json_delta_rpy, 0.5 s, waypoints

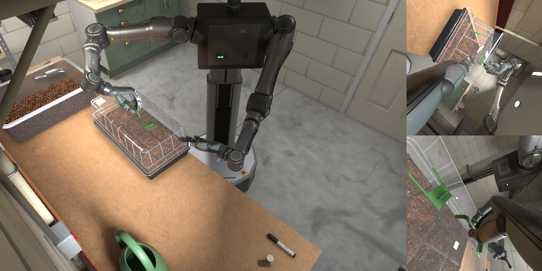R 381 -510 1100, 34 43 -84, -68 72 10, 3, tips 18 47 148, 24 66 148, 5 69 149, -14 63 145, -32 66 130. L 545 -205 1143, -72 -39 58, 22 66 72, 33, tips 67 -124 89, 31 -166 121, 5 -182 122, -21 -172 116, -48 -146 102. Camera 1492 -208 2075, -69 3 -73, 3 100 1

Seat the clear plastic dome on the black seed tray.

{"right": {"position": {"x": -0.6, "y": 0.7, "z": 0.4}, "grip": 0.00, "thumb": {"thumb_x": -1.2, "thumb_y": 11.9, "thumb_z": -4.0}, "index": {"index_x": -0.3, "index_y": -6.6, "index_z": -1.4}, "middle": {"middle_x": 0.4, "middle_y": -5.7, "middle_z": -2.4}, "ring": {"ring_x": 0.0, "ring_y": -0.8, "ring_z": 0.0}, "little": {"little_x": 0.1, "little_y": 0.1, "little_z": 0.0}}, "left": {"position": {"x": -0.5, "y": -0.6, "z": 0.2}, "thumb": {"thumb_x": -0.1, "thumb_y": -0.1, "thumb_z": -0.1}, "index": {"index_x": 0.7, "index_y": -3.2, "index_z": -4.3}, "middle": {"middle_x": 0.0, "middle_y": 0.0, "middle_z": -0.1}, "ring": {"ring_x": 0.1, "ring_y": 0.0, "ring_z": 0.0}}}
